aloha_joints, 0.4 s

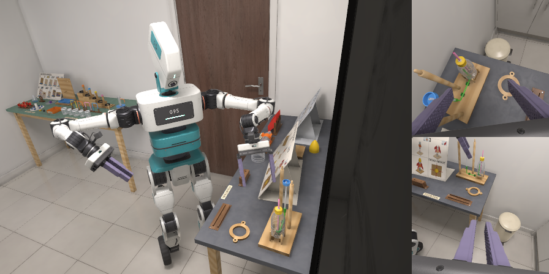R joints 79 95 -69 118 -54 58 -41, 429 -285 317, 41 65 -65, 85 -53 0, 18. L joints 85 47 -76 95 -110 77 30, 615 228 247, 48 -9 -87, -28 -96 -6, 114. Torso joints 386. Base. Camera 1467 -234 987, -85 25 -47, 33 94 -9
[1.487, 0.814, -1.323, 1.653, -1.924, 1.350, 0.529, 0.89, 1.380, 1.655, -1.210, 2.056, -0.944, 1.008, -0.719, 0.14, 0.386, 0.000, 0.000, 0.000]

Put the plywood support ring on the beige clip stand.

[1.300, 0.837, -1.374, 1.785, -2.081, 1.133, 0.600, 0.89, 1.276, 1.659, -1.116, 2.056, -0.935, 0.997, -0.728, 0.14, 0.387, 0.000, 0.000, 0.000]
